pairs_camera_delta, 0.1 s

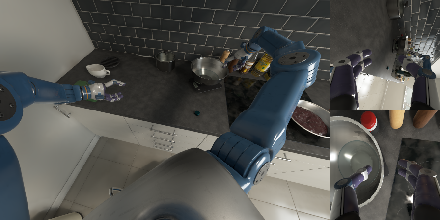R 446 -298 758, -15 25 96, 99 9 13, 59, tips 0 -39 145, 12 37 147, -12 38 147. L -238 -108 593, 67 -21 71, 46 -64 -62, 60, tips 0 39 146, 12 -38 147, -12 -38 146. Camera 1505, 1 -57 -82

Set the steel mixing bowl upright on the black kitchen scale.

R: position x=+12 y=-9 z=-14 rotation rx=-0.7 ry=-0.1 rz=-0.2 grip=+1 thumb thumb_x=+0 thumb_y=+0 thumb_z=+0 index index_x=+0 index_y=+1 index_z=+0 middle middle_x=+0 middle_y=+0 middle_z=+0 | L: position x=+0 y=+0 z=+0 rotation rx=+0.0 ry=-0.1 rz=-0.1 grip=+1 thumb thumb_x=+0 thumb_y=+0 thumb_z=+0 index index_x=+0 index_y=-1 index_z=+0 middle middle_x=+0 middle_y=+0 middle_z=+0
